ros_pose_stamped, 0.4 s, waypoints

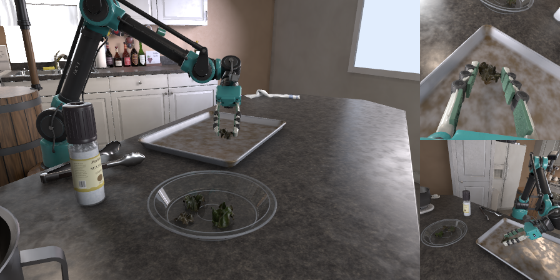R 864 -13 64, 19 -74 -64, -97 -25 0, 44. Camera 1134 -866 338, -34 88 -33, 93 36 0
pose: {position: {x: 0.8641, y: -0.0127, z: 0.0639}, orientation: {x: 0.716, y: -0.555, z: 0.334, w: 0.259}}
gripper: {position: 0.0439}

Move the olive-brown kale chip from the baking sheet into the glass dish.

pose: {position: {x: 0.9131, y: -0.1504, z: 0.0962}, orientation: {x: 0.718, y: -0.551, z: 0.336, w: 0.260}}
gripper: {position: 0.0438}
